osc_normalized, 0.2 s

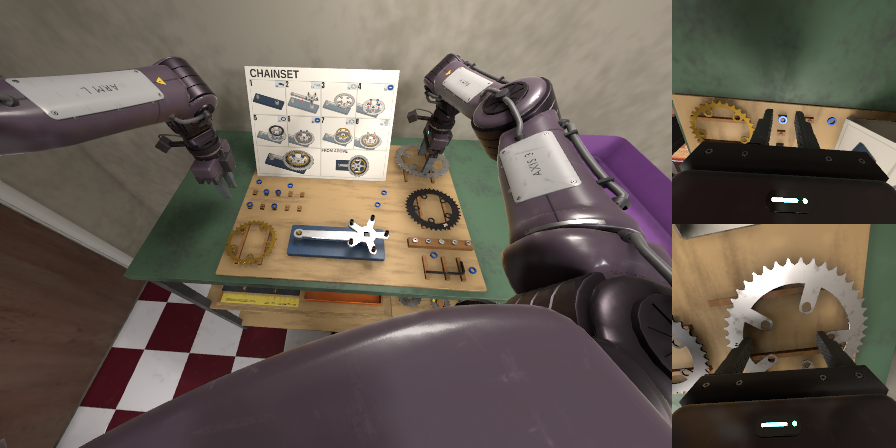R 599 -507 876, 0 6 -100, 90 -44 -3, 91. L 621 110 934, 0 0 -100, 92 -39 0, 30. Base. Camera 125 -26 1386, 53 -19 -83, -33 -94 0

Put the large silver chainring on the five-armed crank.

[-0.001, 0.006, 0.081, 0.000, 0.000, 0.000, -0.73, 0.003, 0.000, -0.002, 0.000, 0.000, 0.000, 0.45, 0.000, 0.000, 0.000]
